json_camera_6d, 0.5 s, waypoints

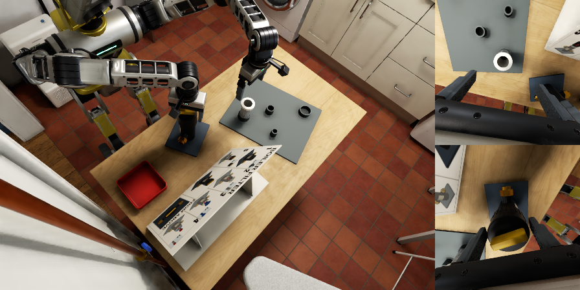R -102 -101 936, -9 43 90, -98 -20 0, 77. L 112 -201 936, -9 43 90, -66 65 -37, 110. Base. Camera 1819, 9 -43 -90
{"right": {"position": [-0.102, -0.101, 0.936], "rotation": [-0.176, 0.880, -0.441, -0.980, -0.197, -0.003], "gripper": 0.077}, "left": {"position": [0.112, -0.201, 0.936], "rotation": [0.750, 0.622, -0.225, -0.656, 0.655, -0.375], "gripper": 0.110}, "base": [0.000, 0.000, 0.000]}

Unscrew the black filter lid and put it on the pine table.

{"right": {"position": [-0.102, -0.101, 0.936], "rotation": [-0.946, 0.246, -0.212, -0.312, -0.868, 0.385], "gripper": 0.077}, "left": {"position": [0.112, -0.201, 0.937], "rotation": [0.750, 0.622, -0.226, -0.656, 0.655, -0.375], "gripper": 0.110}, "base": [0.000, 0.000, 0.000]}
